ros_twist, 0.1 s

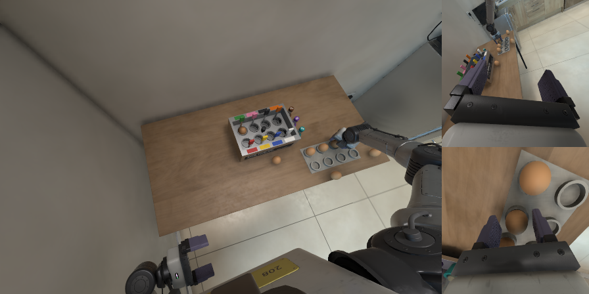R 307 -716 53, 11 -22 -97, -90 -43 0, 58. L 111 64 311, -8 -98 -18, -82 16 -54, 94. Base. Camera 211 -20 902, 32 -12 -94, -36 -93 0

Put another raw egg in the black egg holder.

right_twist: {linear: {x: 0.000, y: 0.000, z: 0.000}, angular: {x: 0.00, y: 0.00, z: 0.00}}
right_gripper: {position: 0.035}
left_twist: {linear: {x: 0.000, y: 0.000, z: 0.000}, angular: {x: 0.00, y: 0.00, z: 0.00}}
left_gripper: {position: 0.094}
cmd_vel: {linear: {x: 0.000, y: 0.000}, angular: {z: 0.00}}
